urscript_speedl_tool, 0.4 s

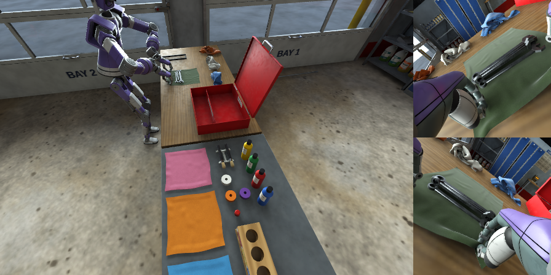R -358 861 1377, 3 100 1, 98 -3 17, 0, tips 16 47 118, 21 59 123, 4 59 122, -12 62 122. L -388 862 1569, 3 100 1, -98 3 -18, 0, tips 17 -52 116, 21 -59 123, 4 -59 122, -13 -64 121. Base. Camera 1734, -1 76 64, 100 2 0

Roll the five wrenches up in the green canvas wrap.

speedl(in_tool([0.000, 0.009, 0.004, 0.00, 0.00, -0.02]), a=5) # right
rq_move(255) # right
set_thumb([-0.002, -0.013, 0.009]) # right
set_index([-0.001, 0.000, 0.003]) # right
set_middle([0.000, 0.000, 0.000]) # right
set_ring([0.000, -0.010, 0.000]) # right
speedl(in_tool([0.001, -0.009, 0.007, 0.00, 0.00, 0.00]), a=5) # left
rq_move(245) # left
set_thumb([-0.007, 0.065, 0.032]) # left
set_index([0.002, -0.028, 0.016]) # left
set_middle([0.000, -0.006, 0.009]) # left
set_ring([0.000, 0.005, 0.000]) # left
set_base([0.000, 0.000, 0.000])
